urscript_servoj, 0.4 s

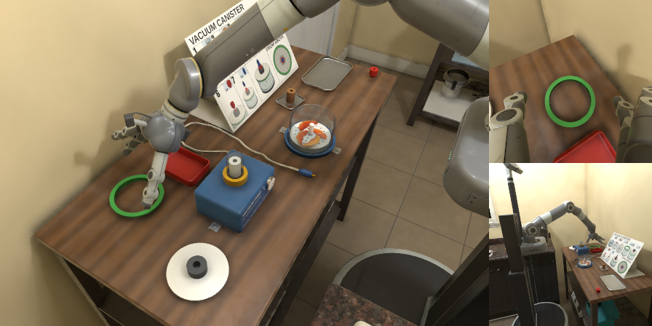R joints -13 60 10 74 39 27 3, 783 360 89, 33 53 -78, 84 -54 -1, 152, tips 0 -93 176, 30 123 158, 0 90 178, -30 125 157. Torso joints 856. Base. Camera 246 751 776, 35 -59 -73, -86 -51 0
servoj([-0.2243, 1.0429, 0.1703, 1.2901, 0.6728, 0.4708, 0.0506])
rq_move(0)
set_thumb([0.000, -0.093, 0.176])
set_index([0.030, 0.123, 0.158])
set_middle([0.000, 0.090, 0.178])
set_ring([-0.030, 0.125, 0.157])
set_torso([0.856])
set_base([0.000, 0.000, 0.0000])

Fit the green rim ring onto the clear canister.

servoj([-0.3785, 1.1681, -0.0303, 1.0920, 0.5468, 0.6216, 0.2369])
set_index([0.030, 0.125, 0.157])
set_base([0.000, 0.000, -0.0002])
